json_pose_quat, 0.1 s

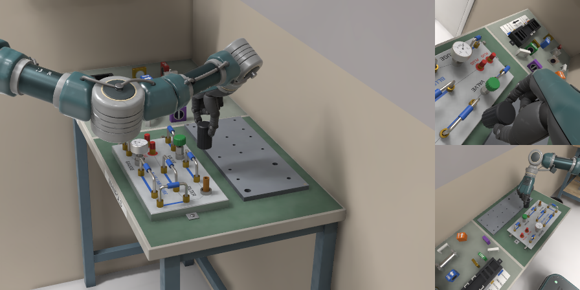R 580 -173 115, -1 0 -100, -22 98 0, 18, tips 15 23 124, 15 67 125, 6 45 63, -10 43 56, -22 42 51. Base. Camera 8 -1581 840, 35 82 -45, 92 -38 2
{"arm": {"position": [0.580, -0.173, 0.115], "rotation": [0.003, 0.111, -0.994, -0.001], "gripper": 0.018, "thumb": [0.015, 0.023, 0.124], "index": [0.015, 0.067, 0.125], "middle": [0.006, 0.045, 0.063], "ring": [-0.010, 0.043, 0.056], "little": [-0.022, 0.042, 0.051]}, "base": [0.000, 0.000, 0.000]}

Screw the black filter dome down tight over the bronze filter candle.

{"arm": {"position": [0.568, -0.211, 0.115], "rotation": [0.005, 0.192, -0.981, 0.004], "gripper": 0.002, "thumb": [0.016, 0.041, 0.120], "index": [0.018, 0.050, 0.120]}}
